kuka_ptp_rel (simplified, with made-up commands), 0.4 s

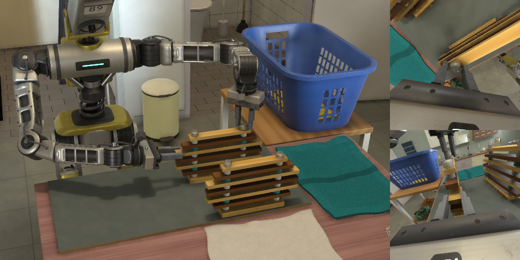R joints 48 6 -65 76 -65 33 -70, 443 211 130, 1 99 -11, 100 -1 0, 27. L joints 94 70 -80 85 -90 104 -30, 446 439 204, 0 0 -100, -71 -70 0, 33. Torso joints 439. Base. Camera 1993 -218 1112, -83 26 -49, 30 95 1

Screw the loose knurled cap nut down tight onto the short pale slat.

R: GRIP(23.2)
L: PTP_REL {A1 -0.97, A2 0.07, A3 1.26, A4 0.08, A5 -0.27, A6 0.14, A7 46.95}
